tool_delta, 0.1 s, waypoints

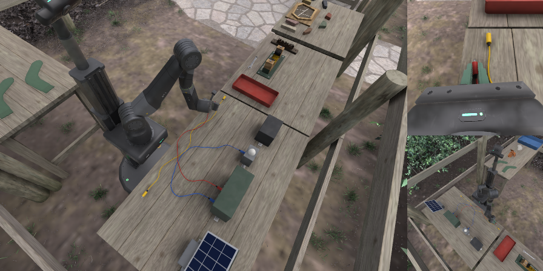R 128 1071 881, 32 67 67, 90 0 -44, 13. Base. Camera 1087, 5 86 50, 100 -5 0

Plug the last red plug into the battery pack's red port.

R518509490500500500487 B500500500
